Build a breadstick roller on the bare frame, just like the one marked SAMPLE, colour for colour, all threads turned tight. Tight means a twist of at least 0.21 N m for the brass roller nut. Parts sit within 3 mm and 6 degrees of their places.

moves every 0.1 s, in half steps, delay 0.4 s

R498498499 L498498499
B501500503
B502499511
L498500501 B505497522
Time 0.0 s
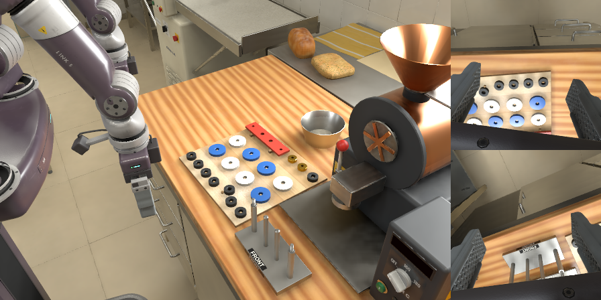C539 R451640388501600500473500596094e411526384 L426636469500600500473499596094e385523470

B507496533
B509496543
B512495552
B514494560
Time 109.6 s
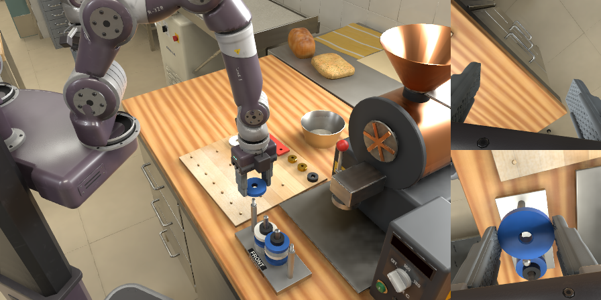C539 R508673417500600501588500547057e486550416 L394636514499600500410499544094e364525483

hold
hold
R498506501
R498516501
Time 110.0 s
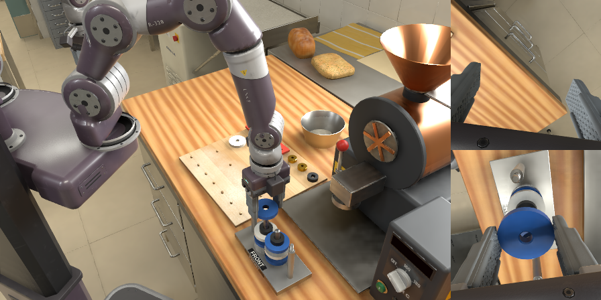C539 R512675406500600501588500547057e487553410 L394636513499600500410499544094e364525483

R498518501
R498516501
R496516500
R496520500
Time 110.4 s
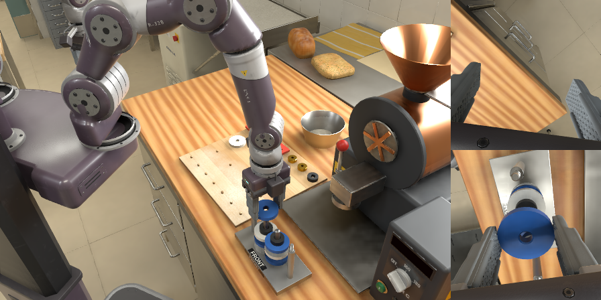C539 R512676406500600500588500547057e488554410 L394636514499600500410499544094e364525483

R496530500
R498538501
R498532501
R497518499499500498511
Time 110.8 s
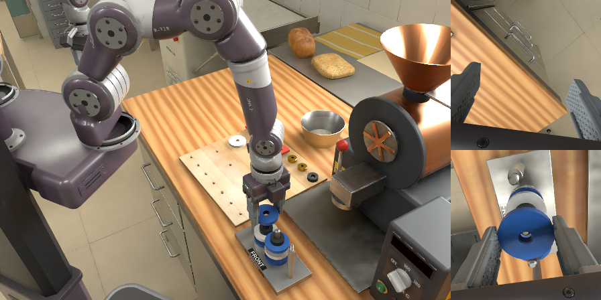C539 R512680406500600500588500547057e490557410 L394636514499600500410499544094e364525483

R497506499
hold
hold
hold
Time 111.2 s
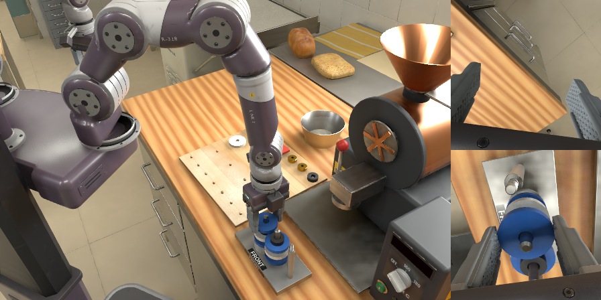C539 R512688406500600500588500547057e493564409 L394636514499600500410499544094e364525483

hold
hold
hold
R499474503
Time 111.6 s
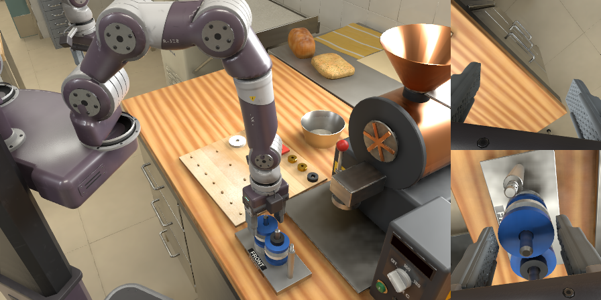C539 R512688406500600500588500547068e493564409 L394636514499600500410499544094e364525483

R503446510
R517432529
R532434553
R546456575
R557484588501500502500
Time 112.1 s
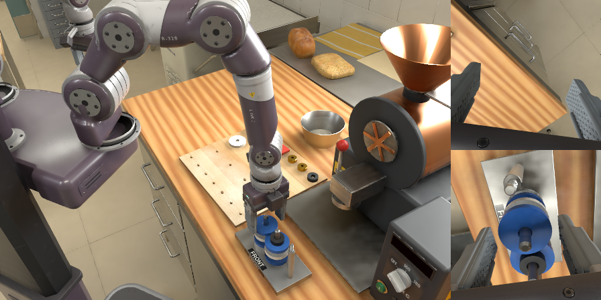C539 R512683407501600500588499547068e491559410 L394636514499600500410499544094e364525483

R558510591
R558522590500500500479
R555524589
R554524591
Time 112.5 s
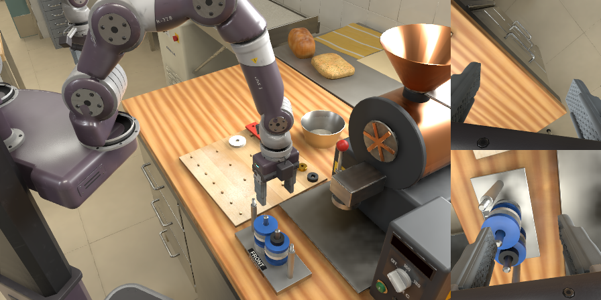C539 R522674422500600500588500547068e490554421 L394636514499600500410499544094e364525483

R554526591
R555526589
R556528590
R554532587
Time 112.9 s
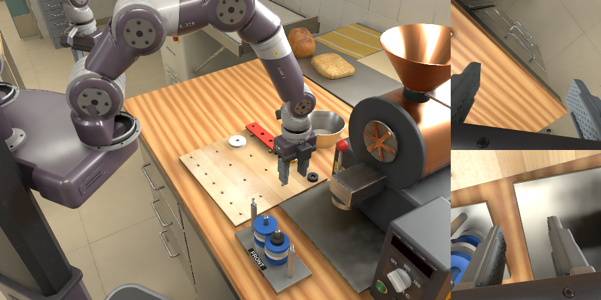C539 R535679441499600499588501547047e496564434 L394636514499600500410499544094e364525483

R547552573
R534572557
R517574532
R506562511
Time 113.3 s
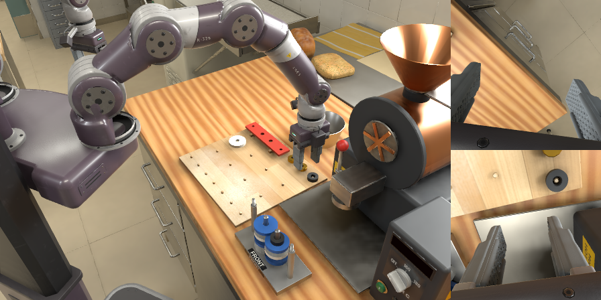C539 R545685458499600499588501547047e499575442 L394636514499600500410499544094e364525483

R498536501
hold
hold
hold
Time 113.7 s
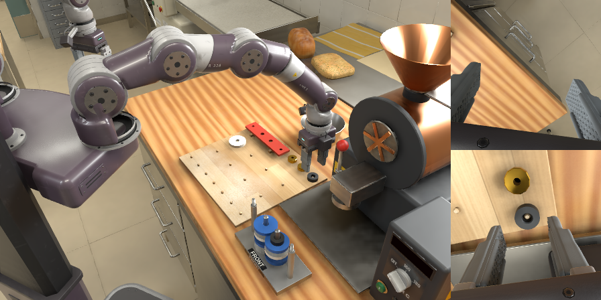C539 R552700468499600499588501547047e502599449 L394636514499600500410499544094e364525483

R498514501
R498528501
R496532500
R497526499
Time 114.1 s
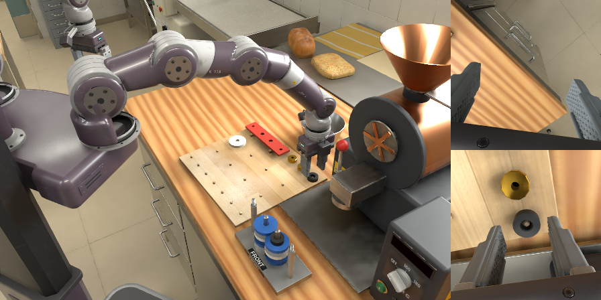C539 R552702468500600500588500547047e502600449 L394636514499600500410499544094e364525483

R497514499
hold
hold
R497496499500500500460
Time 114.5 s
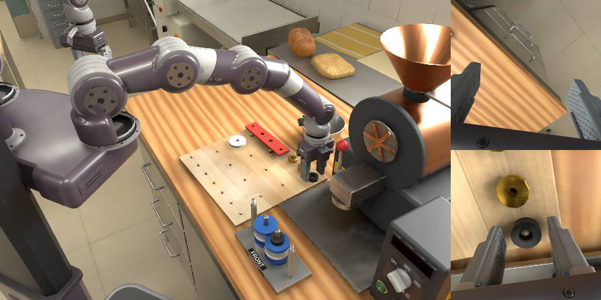C539 R552708468500600500588500547047e501606449 L394636514499600500410499544094e364525483

R497498499500500500460
R497498499500500500467
hold
R497494499
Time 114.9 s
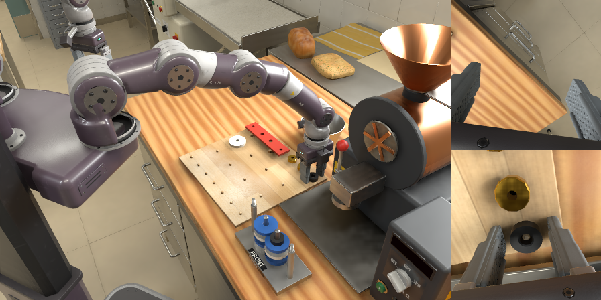C539 R552709468500600500588500547046e501608449 L394636514499600500410499544094e364525483

R497474499
R497446499
R496418497
R490404489
R472418463
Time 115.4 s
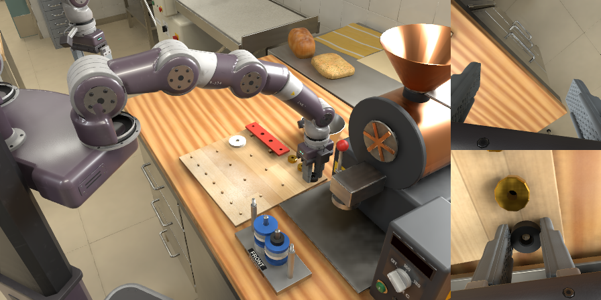C539 R551709468500600500588500547032e501606449 L394636514499600500410499544094e364525483

R454444434
R443464417
R441472411
R440476410
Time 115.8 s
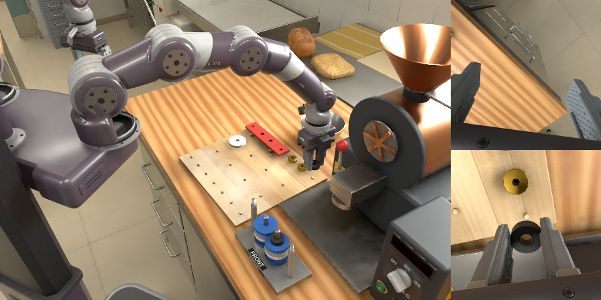C539 R551692467501600500588499547032e501586447 L394636514499600500410499544094e364525483

R439478412
R438476411
R438476411
R438478411
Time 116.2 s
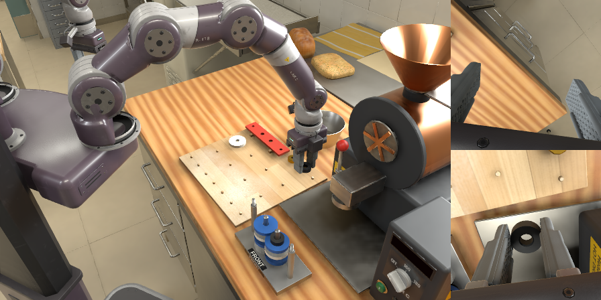C539 R539685450501600500588499547032e498570437 L394636514499600500410499544094e364525483

R441478411
R441478411
R442478413
R452482428500500500500
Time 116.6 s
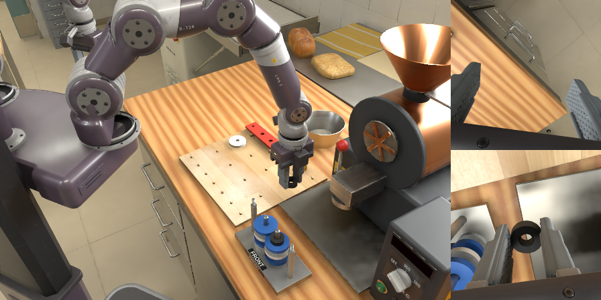C539 R527680430501600500588499547032e493560425 L394636514499600500410499544094e364525483

R462486448
R478492471
hold
R497498499
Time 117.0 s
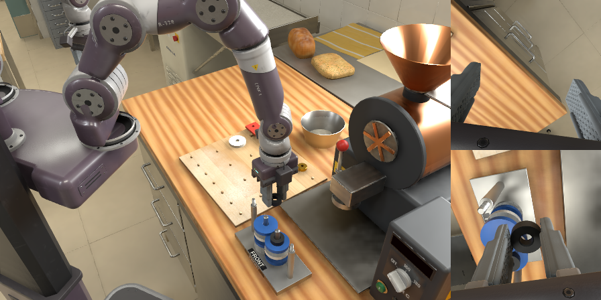C539 R515676412501600500588499547032e488554413 L394636514499600500410499544094e364525483

hold
R497500499
R497508499
R497516499
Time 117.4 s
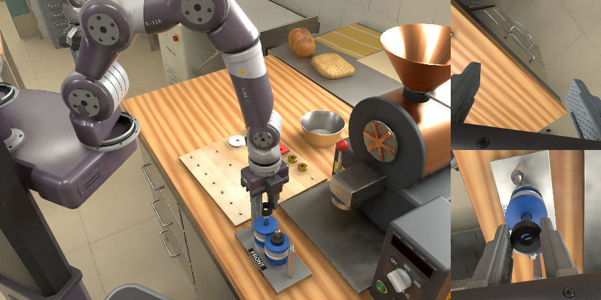C539 R511675407500600500588500547032e487553411 L394636514499600500410499544094e364525483

R498520501
R498520501
R498524501
R497528499
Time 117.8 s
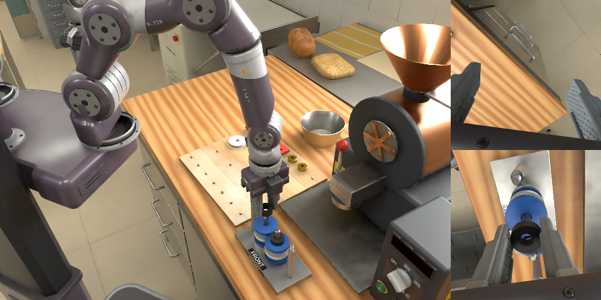C539 R511676407500600500588500547032e488554411 L394636514499600500410499544094e364525483

R497526499
R497522499500500500511
R498510501
hold
